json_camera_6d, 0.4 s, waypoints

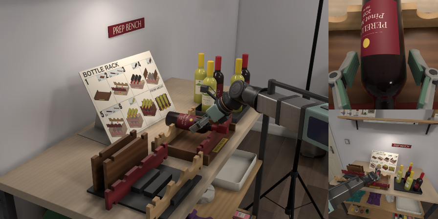R 124 60 1366, -63 52 58, 47 -34 81, 73. Camera 642, 0 -93 -38
{"arm": {"position": [0.124, 0.060, 1.366], "rotation": [-0.619, -0.785, 0.031, 0.471, -0.339, 0.815], "gripper": 0.073}}

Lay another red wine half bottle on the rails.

{"arm": {"position": [0.123, -0.009, 1.349], "rotation": [-0.670, -0.742, 0.014, 0.405, -0.349, 0.845], "gripper": 0.073}}
